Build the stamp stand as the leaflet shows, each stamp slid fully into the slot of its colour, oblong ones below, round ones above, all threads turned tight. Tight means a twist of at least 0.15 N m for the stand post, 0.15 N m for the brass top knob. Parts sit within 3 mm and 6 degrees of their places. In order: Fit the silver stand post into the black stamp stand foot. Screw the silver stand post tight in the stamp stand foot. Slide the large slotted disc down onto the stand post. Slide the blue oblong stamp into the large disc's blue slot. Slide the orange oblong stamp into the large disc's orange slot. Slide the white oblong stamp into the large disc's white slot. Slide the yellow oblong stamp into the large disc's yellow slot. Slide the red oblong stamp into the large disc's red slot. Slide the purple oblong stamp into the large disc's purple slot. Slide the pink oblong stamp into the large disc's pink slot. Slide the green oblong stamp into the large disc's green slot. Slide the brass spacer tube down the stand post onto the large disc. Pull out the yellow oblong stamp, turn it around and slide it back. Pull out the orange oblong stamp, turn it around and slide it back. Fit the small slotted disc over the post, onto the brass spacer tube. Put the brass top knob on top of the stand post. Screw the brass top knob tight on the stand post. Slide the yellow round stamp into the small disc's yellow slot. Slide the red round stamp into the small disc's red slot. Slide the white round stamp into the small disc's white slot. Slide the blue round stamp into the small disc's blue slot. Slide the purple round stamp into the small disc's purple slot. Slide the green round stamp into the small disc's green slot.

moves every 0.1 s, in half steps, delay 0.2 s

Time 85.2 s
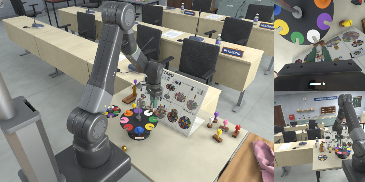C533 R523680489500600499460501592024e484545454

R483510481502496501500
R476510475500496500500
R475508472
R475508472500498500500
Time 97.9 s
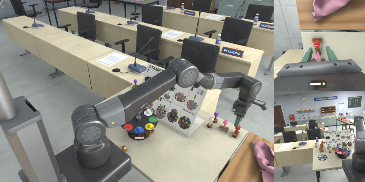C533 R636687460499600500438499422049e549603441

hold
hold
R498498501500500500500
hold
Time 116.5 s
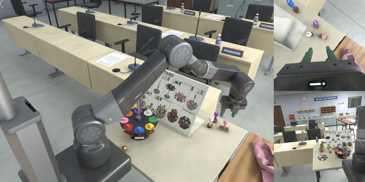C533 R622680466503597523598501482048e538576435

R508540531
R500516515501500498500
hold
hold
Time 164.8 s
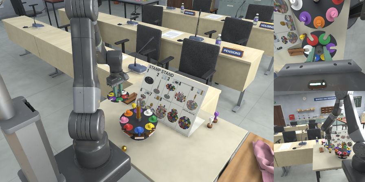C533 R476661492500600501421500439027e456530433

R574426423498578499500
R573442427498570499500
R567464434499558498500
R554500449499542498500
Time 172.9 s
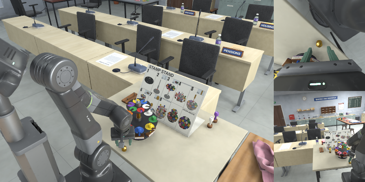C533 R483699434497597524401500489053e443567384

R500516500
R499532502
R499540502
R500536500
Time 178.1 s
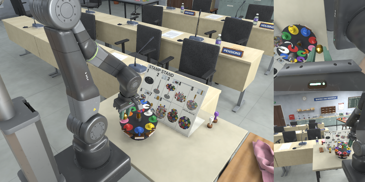C533 R486655441481597515440501420025e452525398

R523484538500388500500
R523488538500390500500
R523488538500390500500
R523488538500390500500
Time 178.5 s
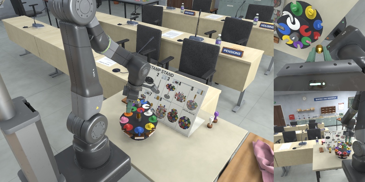C533 R491652448477597496517500401025e459525409

R523490536500390500500
R523490536500390500500
R523490538500392500500
R525490538500404500500
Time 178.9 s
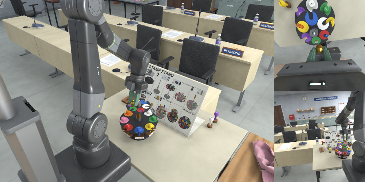C533 R496650456486597480583500445025e462527418

R523492536500422500500
R519498530502452501500
R512504522502476499500
R507504510
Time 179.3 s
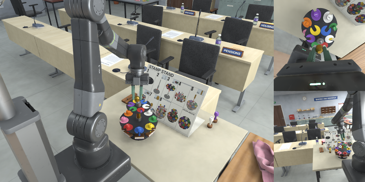C533 R501649464499597476600501499025e463528424

hold
hold
hold
hold
hold
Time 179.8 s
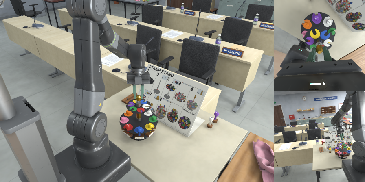C533 R502649466501597477600500502025e463528425

R499504498
R499508498
R500510500
R500510500
R500510500
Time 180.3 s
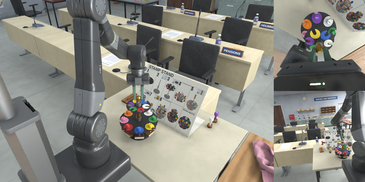C533 R502651465501597476600500502025e464529426

R501510498
hold
R500504500500500500500
hold
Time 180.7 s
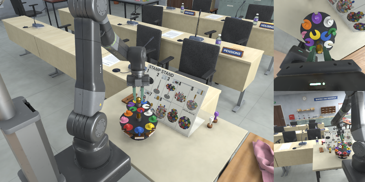C533 R502652465501597476600500502025e464529427

hold
R500504500500510500500
R500504500500526500500
R498504499500548500500
R498504499500566500500
R498504499500576500500
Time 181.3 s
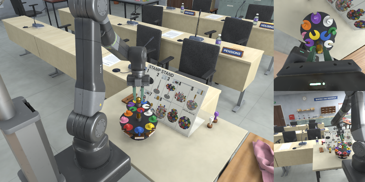C533 R502652465498597476599500489025e465529428

R498504499500580500500
R498504499500582500500
R498504501500582500500
R498504501500582500500
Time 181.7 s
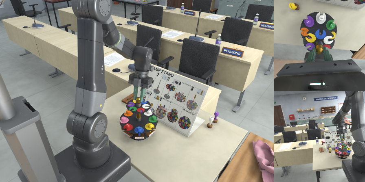C533 R502652465485597481579500439025e468529427

R498504501500582500500
R499502502500582500500
R499502502500584500500
R499502502500584500500
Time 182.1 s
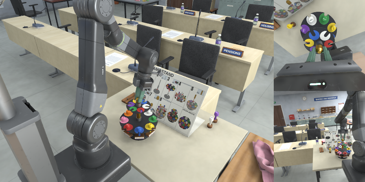C533 R501652466477597492531500405025e469529424

R499502502500582500500
R499502502500582500500
R499502502500582500500
R499502502500582500500
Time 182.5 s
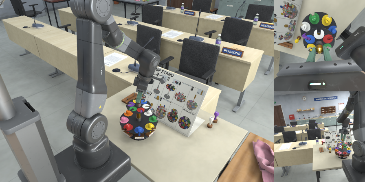C533 R501652466477597506472500404025e467527419

R499502502500582500500
R501502502500582500500
R501502502500582500500
R501502502500580500500
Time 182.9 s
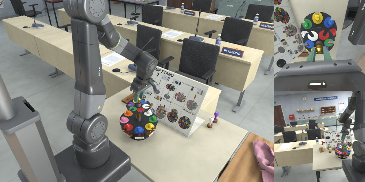C533 R501652466485597518423500436025e463526414

R502502501500574500500
R500502500500556500500
R500502500500536500500
R500500500500518500500
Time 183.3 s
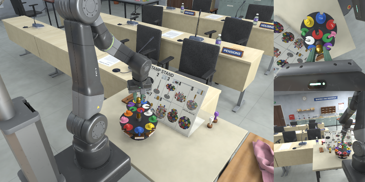C533 R502652466497597524401500486025e459525410

hold
hold
R500502500500500500515
hold
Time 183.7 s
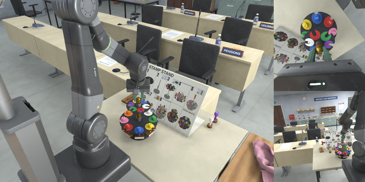C533 R502652466500597524400500498025e459525409

hold
hold
hold
hold
R500498500500498500500
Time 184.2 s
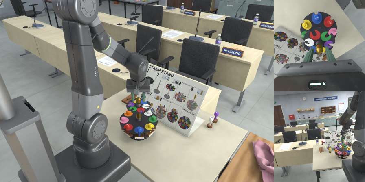C533 R502653466499597524400500498040e459525410

R500498500500488500500
R500500500498472499500
R498500499498446499500
R498500499496424499500
R498500499496406499500
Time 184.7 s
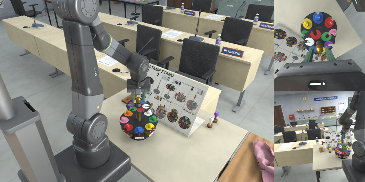C533 R502653466496597523401500483040e460526411

R498500499497398497500
R499500498497394497500
R499500498497392497500
R499500498497392495500
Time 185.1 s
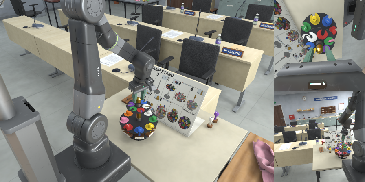C533 R501653466485598513435500424040e464527417

R501500498499392496500
R501500498501392496500
R501500498501392496500
R499500498502394494500
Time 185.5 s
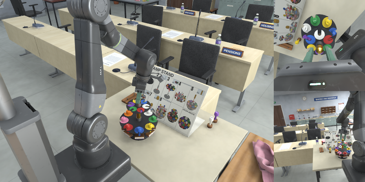C533 R501653466483599499509500400040e466528422

R499500498503394497500
R501500498503392497500
R501500498505392497500
R501500498504394499500
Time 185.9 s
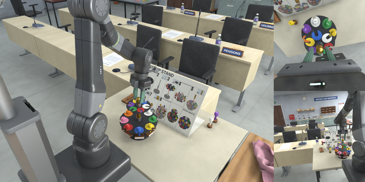C533 R502653466491599490577500436040e465528423

R501500498504394499500
R501500498504392499500
R501500498506392502500
R500500500506394502500
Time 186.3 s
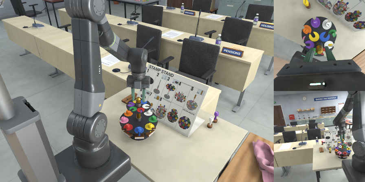C533 R502653466501599490600500510040e462527421

R500500500503394503500
R500498500503392503500
R502500501503392503500
R500500500501392504500
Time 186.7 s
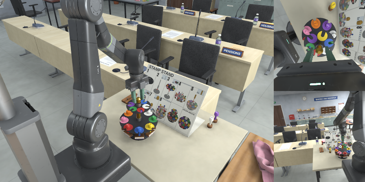C533 R502653466505600495563501577040e461527418

R500500500501394504500
R500500500501394504500
R499500498499394504500
R498498499499400504500
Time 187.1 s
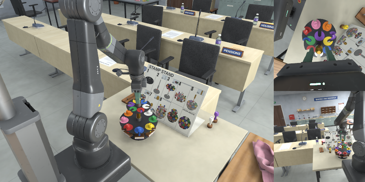C533 R502653466503600500490500599040e461526417

R500498500499412504500
R501500498497434503500
R501500498498458501460
hold
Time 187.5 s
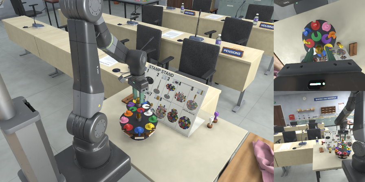C533 R502653466500600500429500570040e462527418

R498500499500494500500
hold
hold
hold
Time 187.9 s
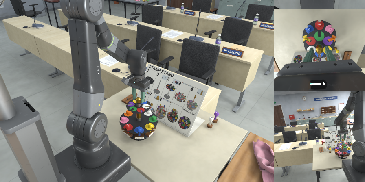C533 R502653466500600499420500560028e462527418

R500500500500506500500
R500500500500526500500
R500500500500552500500
R500500500500584500500
